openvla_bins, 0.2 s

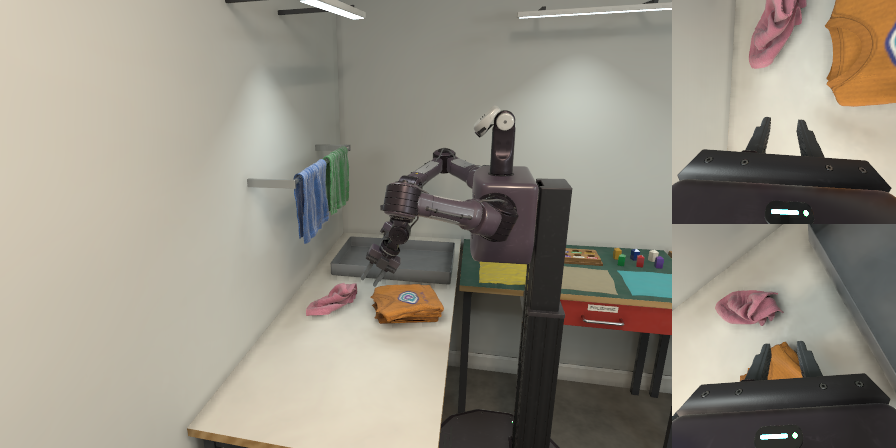R 191 101 1960, -40 85 35, 60 -4 80, 37. L 119 195 1708, -46 80 39, 88 47 6, 37. Base. Camera 1713, -4 -95 -31

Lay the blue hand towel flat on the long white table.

123 128 125 121 151 142 83 124 127 127 130 128 134 86 128 128 128
